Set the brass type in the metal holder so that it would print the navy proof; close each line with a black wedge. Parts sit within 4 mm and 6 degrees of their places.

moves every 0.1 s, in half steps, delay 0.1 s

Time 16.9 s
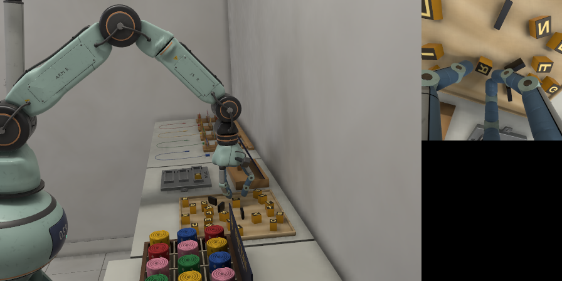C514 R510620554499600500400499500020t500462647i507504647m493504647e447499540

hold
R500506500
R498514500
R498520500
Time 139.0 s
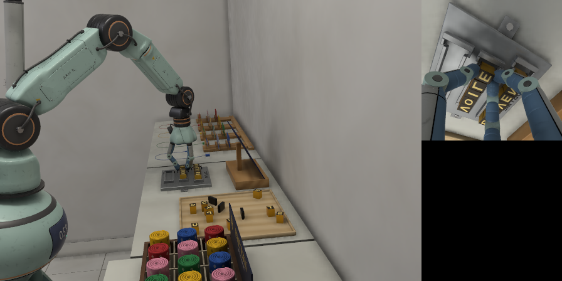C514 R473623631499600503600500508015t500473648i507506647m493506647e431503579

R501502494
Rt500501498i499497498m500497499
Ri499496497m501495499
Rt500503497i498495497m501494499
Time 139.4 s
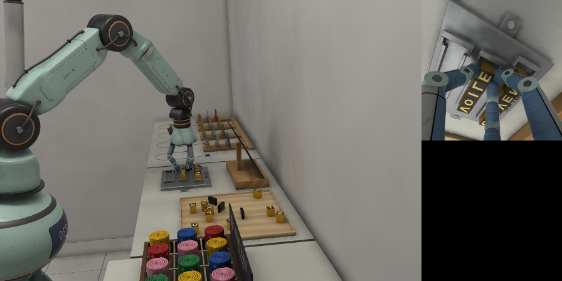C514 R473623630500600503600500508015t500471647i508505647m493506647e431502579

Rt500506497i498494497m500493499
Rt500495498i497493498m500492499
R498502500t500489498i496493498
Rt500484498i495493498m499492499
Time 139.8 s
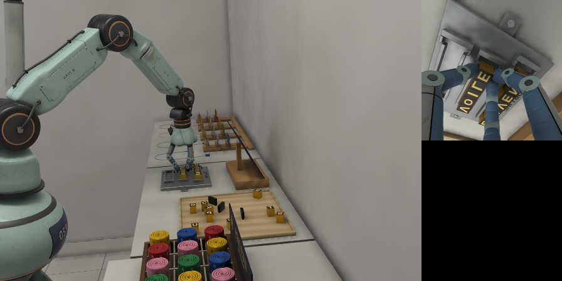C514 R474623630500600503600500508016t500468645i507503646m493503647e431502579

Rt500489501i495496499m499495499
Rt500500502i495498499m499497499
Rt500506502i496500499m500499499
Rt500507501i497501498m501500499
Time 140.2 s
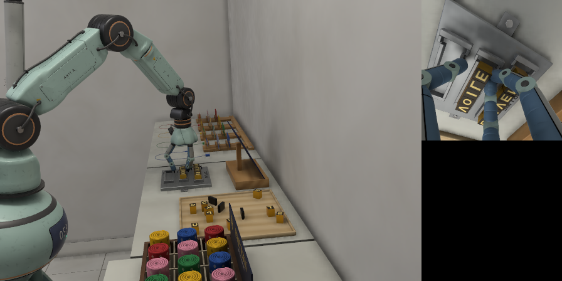C514 R474623630500600503600500508022t500457646i506503647m492502647e431503579

Ri498502497m502501498
Ri501502498
Rt500501500i501500499m502500499
Rt500501500i500499500m501499500
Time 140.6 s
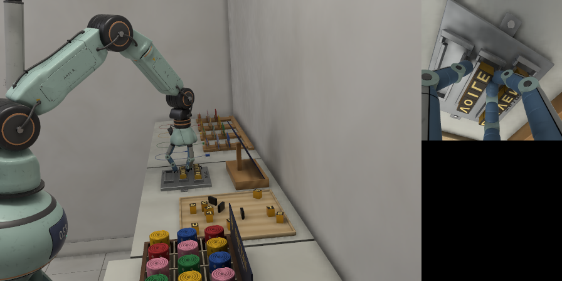C514 R473624630500600503600500508021t500463647i507506646m493505646e431503579

Ri500498501m500498501
Rm500496502
Rm500495502
R502502500m499494502
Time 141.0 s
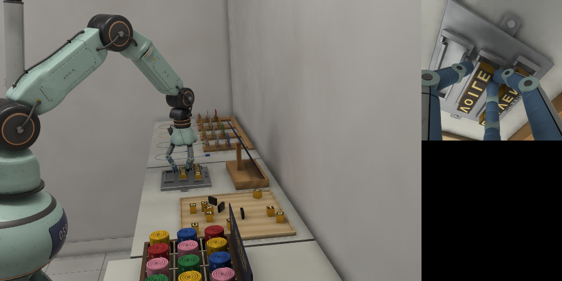C514 R473623630500600503600500508020t500464647i508505647m494504647e431502579

R506502501m498494500
R504494501m497495499
R505482495500496500500m494499499
R516474474500480500500m492504500
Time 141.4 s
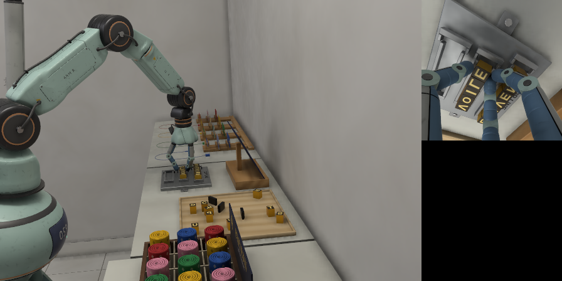C514 R474621630500600503600500509020t500464647i508504647m492500647e431502578

R531476448500462500500m494508500
R550484421500440500500m501505500
R564494399498424498500m505501499
R567500390498416498500
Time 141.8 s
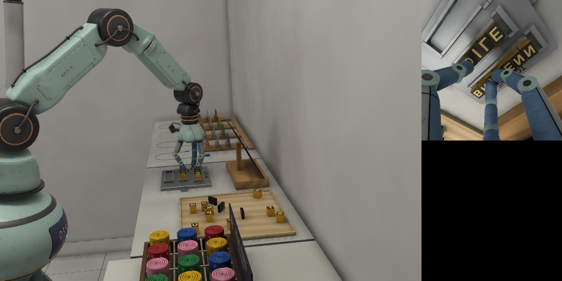C514 R484618614499600502587500549022t500464647i508504647m489506647e435498569

R570500388498414500500m504498500
R570500388498412500500t500501500m502499500
R570502388498412498500
R567502390498414498500
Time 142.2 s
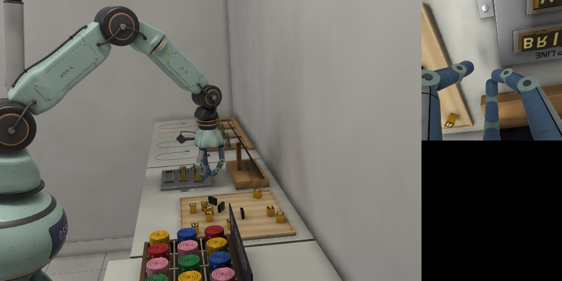C514 R501618587498600501533500594020t500464647i508504647m492504647e442499557

R567500390498414498500
R567500390498414498500
R570500388498412498500
R569500390498412498500
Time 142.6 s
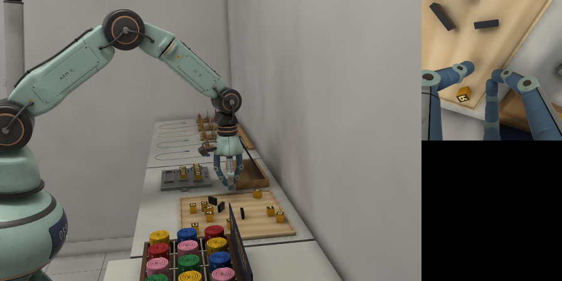C514 R514618565498600500477499597019t500464647i508504647m492504647e449502546

R567500390498412498500
R570500386498412498500
R569500390500414498500
R567502394500416498500
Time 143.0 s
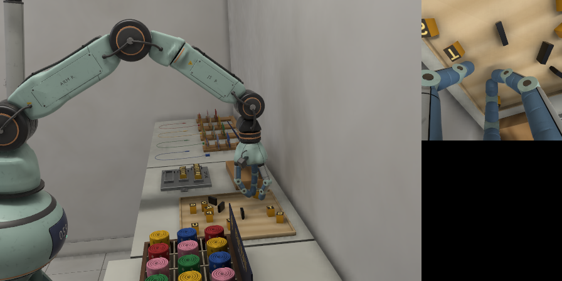C514 R529618541499600500423499564019t500464647i508504647m492504647e455510535

R559506402500424498500
R542508432500446498500
R523508461498470498500
R511506486498486498500
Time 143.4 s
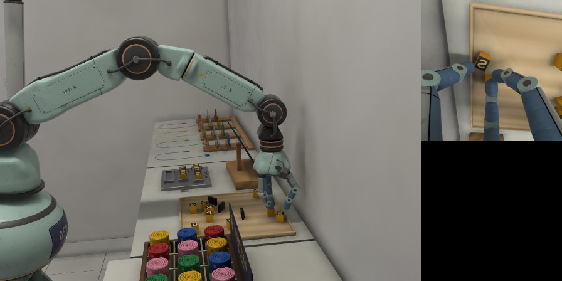C514 R538619526499600500404499528019t500464647i508504647m492504647e460519527

R503502496
hold
hold
R500508502
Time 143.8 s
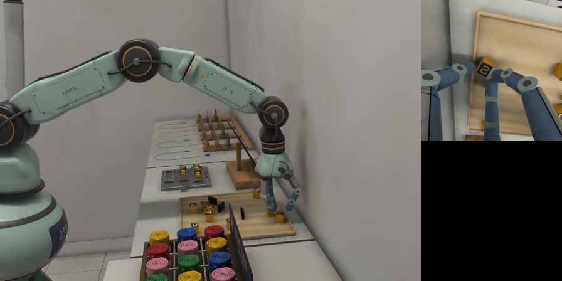C514 R539620525500600500403500526019t500464647i508504647m492504647e460519527

R500516502
R498522500
R498520500
R500516500
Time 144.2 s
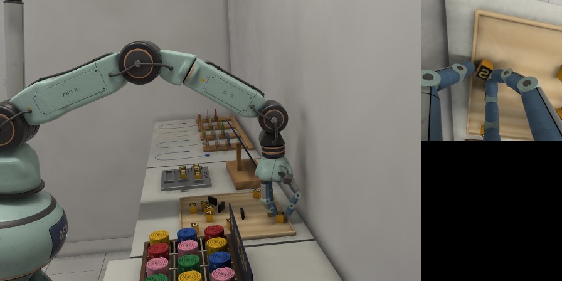C514 R538624525500600500403500526019t500464647i508504647m492504647e461521527

R500510500
R500504500
hold
hold
Rt500513500
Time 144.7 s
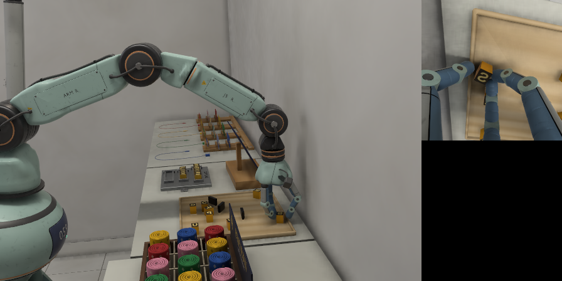C514 R538625525500600500403500526019t500465647i508504647m492504647e461522527

hold
hold
Rt500507499
Rt500510498i498499499m501498499
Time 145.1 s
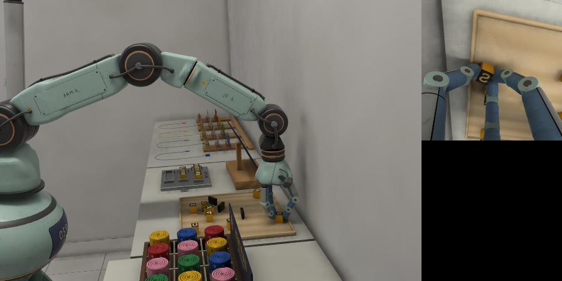C514 R538625525500600500403500526014t500474647i508505647m492505647e461522527

Rt500512497i498498498m502496499
Rt500513496i498496497m502495498
Rt500513495i498494497m503492498
Rt500513494i497491497m504490497
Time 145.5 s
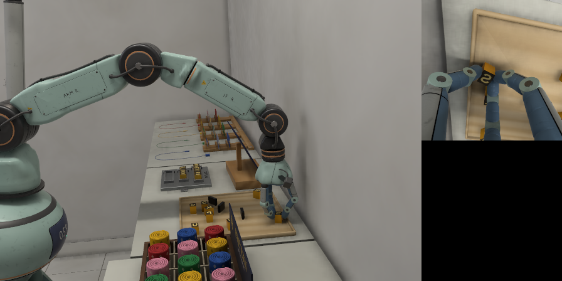C514 R538625525500600500403500526012t500477648i507507647m492506647e461522527

hold
hold
R500488500
R500474500
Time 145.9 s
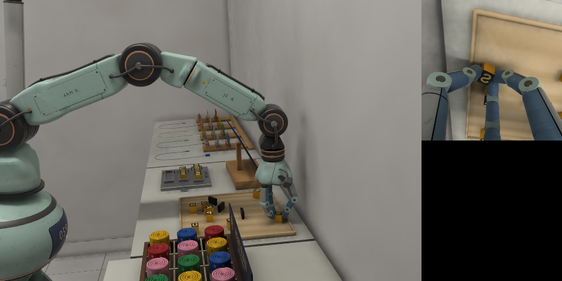C514 R538624525500600500403500526012t500477647i507506647m493506648e461521527

R500462500500508500500
R500458500500524500500
R502472500500552500500
R504490501500576500500
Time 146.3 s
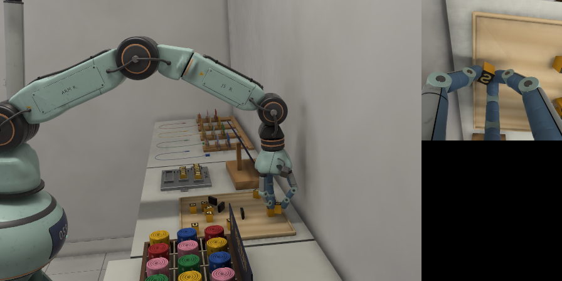C514 R539616525500600500414500551012t500477647i507506647m493506648e459517527

R504500501502592500500
R504500501502598500500
R502500500502602500500
R502500502500598502500
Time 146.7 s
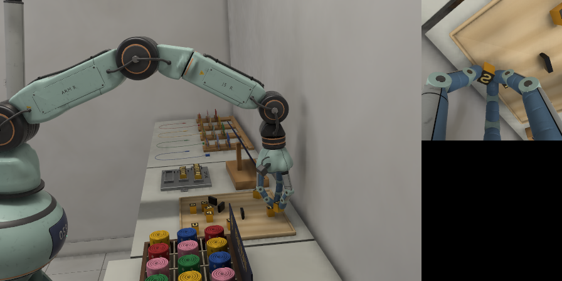C514 R539617526500600500470500595012t500477647i507506647m493506648e460518527

R504500501500600502500
R504500501500600500500
R504498501500600498500
R502498500500600500500
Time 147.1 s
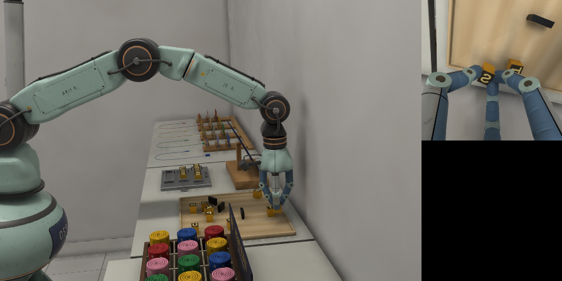C514 R540617526501600500543500591012t500477647i507506647m493506648e460519527

R502500500502600500500
R504500501502598500500
R504500501500592500500
R502502500500580500500
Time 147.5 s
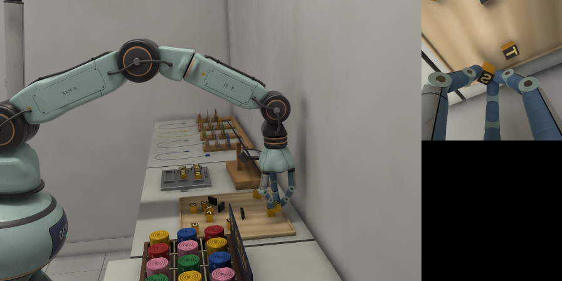C514 R541617526500600500588500548012t500477647i507506647m493506648e460520527

R500514500500552500500
R500526500500524500500
R500528500500508500500
R500522500
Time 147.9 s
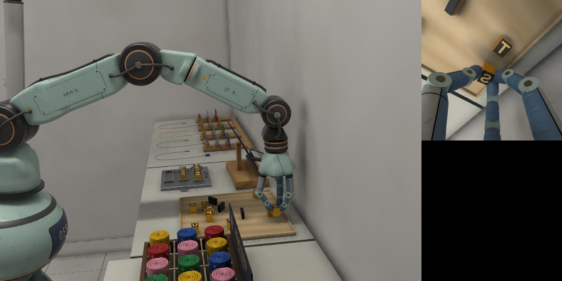C514 R541621526500600500597500525012t500477647i507506647m493506648e461522527

R500518500
R500516500
R500512500
R500506500
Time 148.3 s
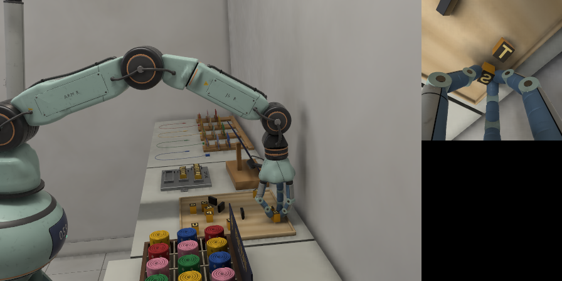C514 R541625526500600500597500525012t500477647i507506647m493506648e462524527

hold
R500500500500502500500
hold
hold
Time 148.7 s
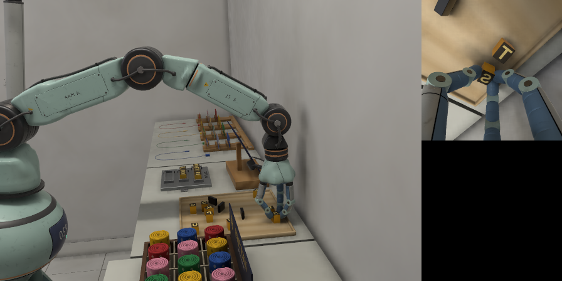C514 R541625526500600500597500524012t500477647i507506647m493506648e462524527

Rt500488500i499497499m500498498
Rt500486499i499496499m500496497
Rt500488497i499495499m500496497
Rt500485498i499499500m500499499
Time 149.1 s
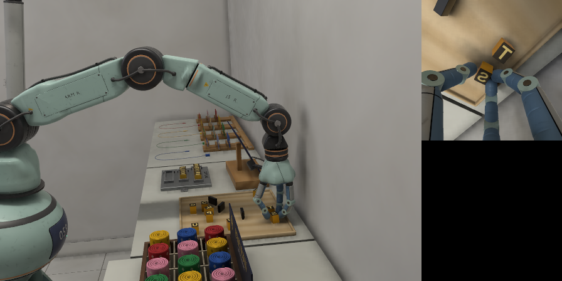C514 R541625526500600500597500524019t500464645i507502646m493502645e462524527

Rt500494500i499501500m501501501
Rt500499501i500502500
Rt500504501m501501501
Rt500504501
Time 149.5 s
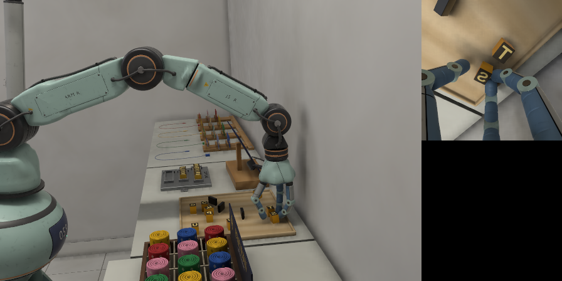C514 R541625526500600500597500524022t500460646i508503647m493504647e462524527

hold
hold
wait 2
R502500500
R504498501
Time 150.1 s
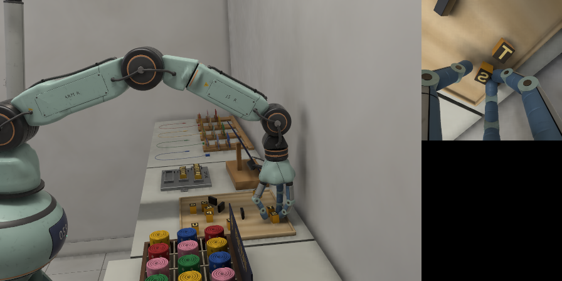C514 R541625526500600500597500524021t500462647i508504647m493504647e462525527

R504490501500498500500
R500480500500496500500
R492474501500480500500
R482478501500460500500
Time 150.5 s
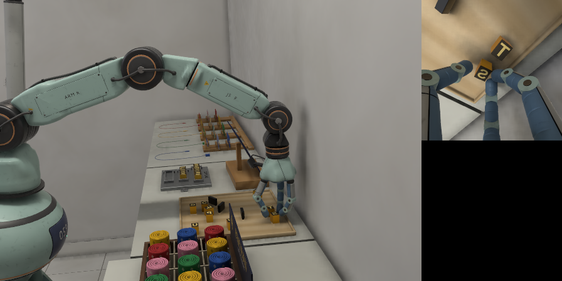C514 R541621526501600500595500530020t500462647i508504647m493504647e461522527

R475488502500438500500
R473496504500420500500
R477498504500410500500
R485500506500406500500
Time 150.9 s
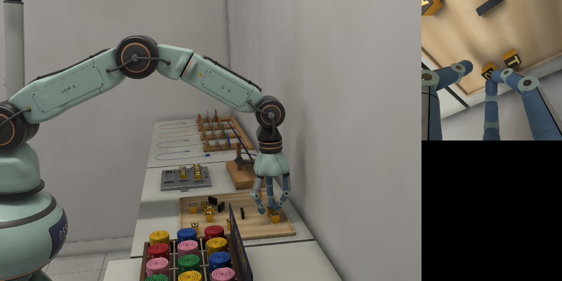C514 R536620527501600500571499570020t500462647i508504647m493504647e458515527

R495500505498408500500
R503502507498410500500
R511500506498412502500
R515500507500420502500
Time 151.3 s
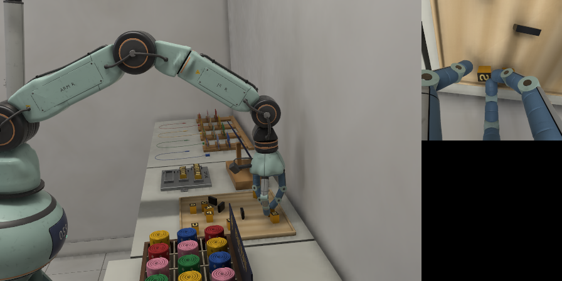C514 R535619528500600500510500599020t500462647i508504647m493504647e459516528

R513500504500444500500
R508502501500470498500
R504502501500486500500
hold
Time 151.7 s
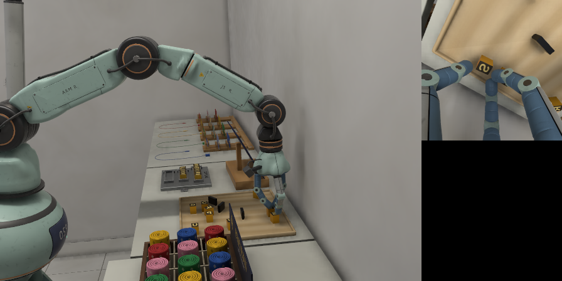C514 R538620529500600500475500597020t500462647i508504647m493504647e460518528

hold
hold
R498502500
R496504501
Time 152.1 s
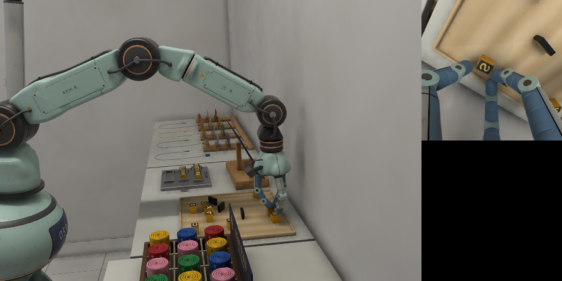C514 R538620529500600500474500597020t500462647i508504647m493504647e460519528

R496508501
R498512500
R498518500
R500520500
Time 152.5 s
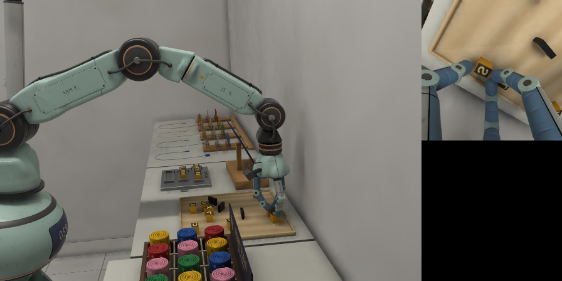C514 R537622529500600500474500597020t500462647i508504647m493504647e460519528

R500516500
R500510500
hold
R500502500
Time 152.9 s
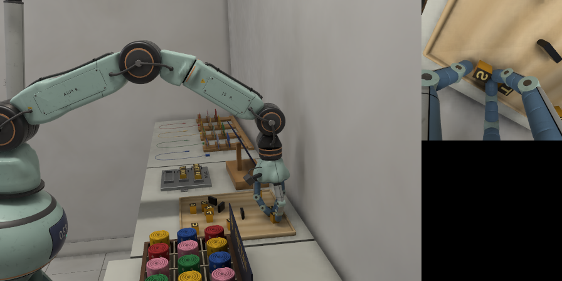C514 R537625529500600500474500597020t500462647i508504647m493504647e461521528

Rm501501500
hold
Rt500510500
Rt500511500m501501499
Ri499500500
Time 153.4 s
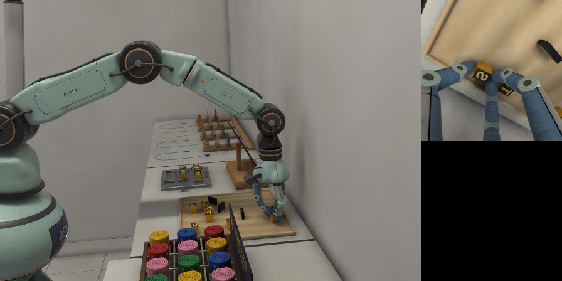C514 R537625529500600500474500597017t500468647i508504647m493505647e461521528

Rt500509499
Rt500512498i498499500m500498500
Rt500514496i497498499m500496500
Rt500514495i496496498m500494500
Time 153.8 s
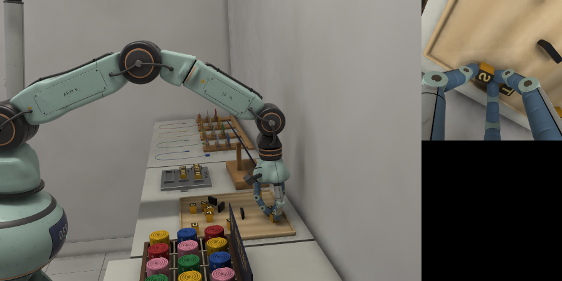C514 R537625529500600500474500597016t500473648i507507648m492507647e461521528

Rt500514493i496493496m501491498
Ri497490495m502489497
hold
hold
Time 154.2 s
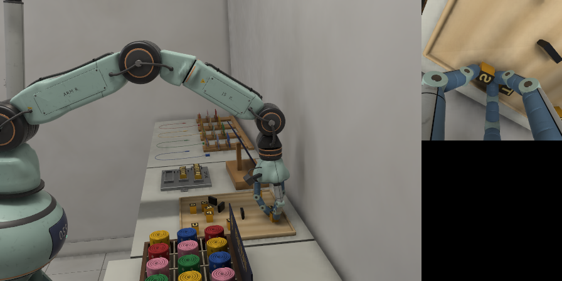C514 R537625529500600500474500597015t500473646i506506647m492506648e461521528

hold
R500490500
R498476500500502500500
R493458507500506500500
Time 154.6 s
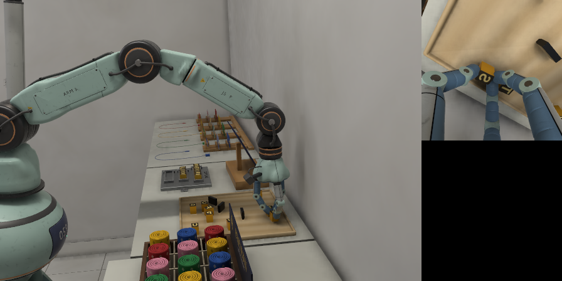C514 R537622529500600500475500597015t500473646i507506646m492506648e460519528

R483452519500512500500
R459464548500526498500
R435484572500542500500
R423494586500550500500
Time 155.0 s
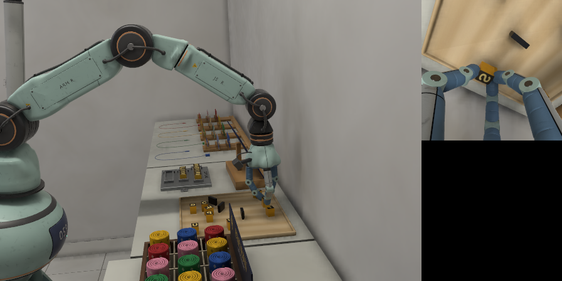C514 R529616538501600500494500600015t500473646i507506646m492505648e454507533

R418498592500554500500
R415500593500556500500
R415500593500556500500
R415500593500556500500
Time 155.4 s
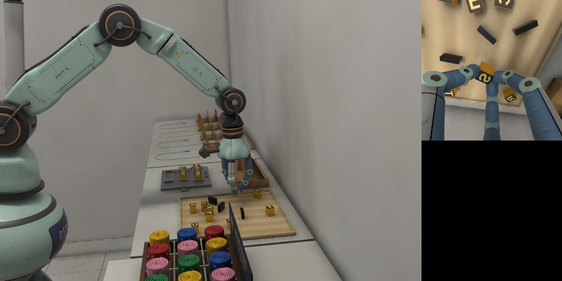C514 R511615558502600499534500594015t500473646i507506646m492505648e445496543

R415500595502558500500
R417500596502556500500
R415500595500556500500
R415500593500556502500
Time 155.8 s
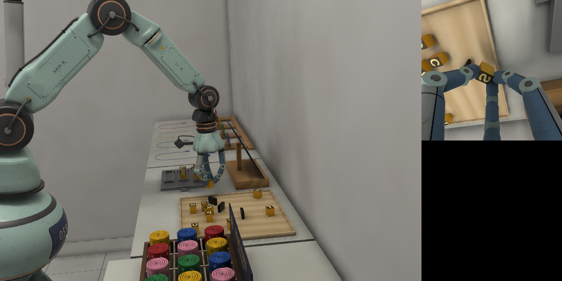C514 R490616582502600498573500568015t500473646i507506646m492505648e436490553

R417498594500556502500
R417500594500556500500
R415500595502558500500
R422500588502554500500
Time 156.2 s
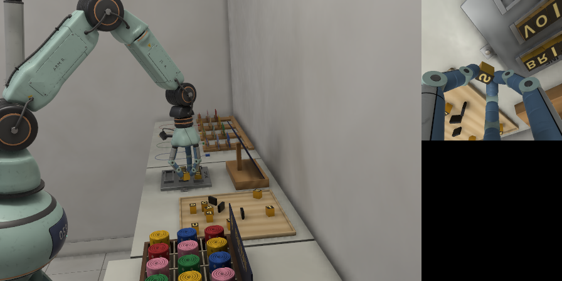C514 R474616600502600497593500537015t500473646i507506646m492505648e429488563

R430500577500548502500
R450502556500534502500
R472502532500520502500
R490502512
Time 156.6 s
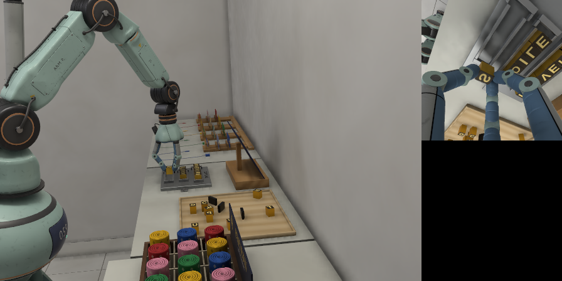C514 R463616612501600495599500512015t500473646i507506646m492505648e425488569

R497500504502502500500
hold
R500500498
R500502498
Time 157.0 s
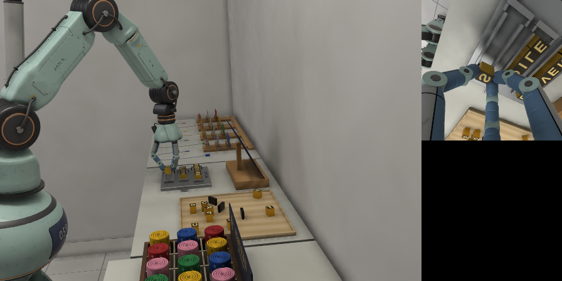C514 R462616612501600496599500511015t500473646i507506646m492505648e425488570

R500508500498498500500
R500516500496496499500
R502520500
R502520500
